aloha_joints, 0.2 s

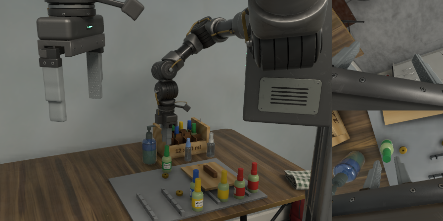R joints 79 54 -117 100 -56 -12 96, 433 -410 898, -1 0 -100, -60 80 1, 29. L joints -7 136 11 125 -60 36 142, 368 446 1299, 0 0 -100, 0 100 0, 110. Torso joints 893. Base. Camera 127 914 1441, 22 -93 -29, -97 -23 0
[-0.130, 2.365, 0.192, 2.180, -1.055, 0.622, 2.484, 1.00, 1.375, 0.950, -2.039, 1.744, -0.970, -0.206, 1.679, 0.26, 0.893, 0.000, 0.000, 0.000]

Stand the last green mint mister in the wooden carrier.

[-0.131, 2.364, 0.191, 2.178, -1.055, 0.622, 2.482, 1.00, 1.372, 0.952, -2.038, 1.746, -0.964, -0.214, 1.678, 0.26, 0.893, 0.000, 0.000, 0.000]
